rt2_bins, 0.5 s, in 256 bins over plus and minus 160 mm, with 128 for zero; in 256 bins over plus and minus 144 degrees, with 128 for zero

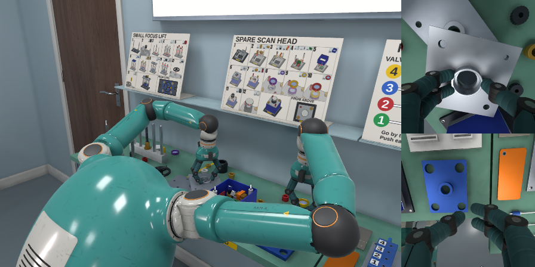R 367 -402 157, 1 0 -100, -1 -100 0, 7, tips 0 -13 146, 12 12 147, -12 12 147. L 437 10 79, 4 7 -100, 85 -53 0, 35, tips 0 26 145, 12 -26 146, -12 -26 146. Base. Camera -391 -651 651, 72 60 -34, 64 -77 0

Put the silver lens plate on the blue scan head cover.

0 128 128 128 128 128 128 240 128 128 128 128 128 128 128 128 128 121 111 196 125 131 108 215 128 128 128 128 128 128 128 128 128 128 128 128
